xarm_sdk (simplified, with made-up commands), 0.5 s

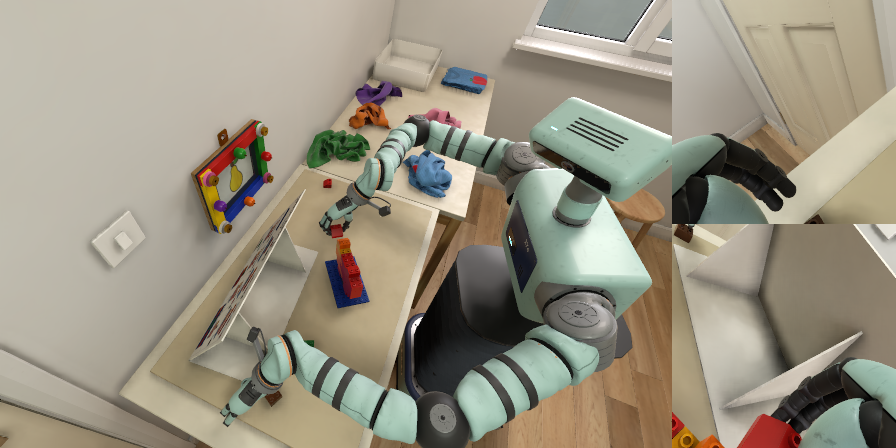R 573 -48 166, 1 -1 -100, 92 40 0, 26, tips 13 21 104, 17 59 105, 4 59 105. L 726 380 62, 31 -14 -94, -41 -91 0, 41, tips 13 -12 104, 18 -66 105, 3 -66 105. Base. Camera 539 528 868, 4 -65 -76, -99 -14 6
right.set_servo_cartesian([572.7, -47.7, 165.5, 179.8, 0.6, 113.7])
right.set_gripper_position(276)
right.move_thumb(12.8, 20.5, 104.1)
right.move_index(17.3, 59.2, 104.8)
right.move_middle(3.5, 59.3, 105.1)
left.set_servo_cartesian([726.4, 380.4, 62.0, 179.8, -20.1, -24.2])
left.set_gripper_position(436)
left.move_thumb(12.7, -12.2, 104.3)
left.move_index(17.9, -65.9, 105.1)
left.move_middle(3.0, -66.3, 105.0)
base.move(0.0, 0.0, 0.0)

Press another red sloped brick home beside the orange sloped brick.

right.set_servo_cartesian([536.3, -11.6, 153.6, 180.0, 0.4, 111.7])
right.set_gripper_position(122)
right.move_thumb(14.6, 39.5, 98.4)
right.move_index(16.9, 45.6, 100.9)
right.move_middle(3.2, 52.0, 102.7)
left.set_servo_cartesian([726.5, 380.6, 61.9, 179.8, -20.1, -24.2])
left.set_gripper_position(437)
left.move_thumb(12.5, -12.0, 104.3)
left.move_index(17.8, -66.0, 105.0)
left.move_middle(3.0, -66.4, 105.0)
